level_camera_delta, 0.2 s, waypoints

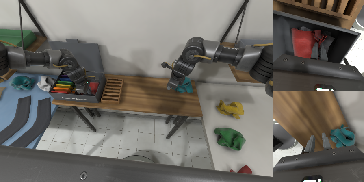R 200 561 437, -5 98 21, 47 -16 87, 25. L -309 641 450, 1 99 11, -10 11 -99, 5. Base. Head 6 54. Camera 679, 0 81 58, 100 0 0

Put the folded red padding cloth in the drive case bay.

L499500496507500499497 B500500500
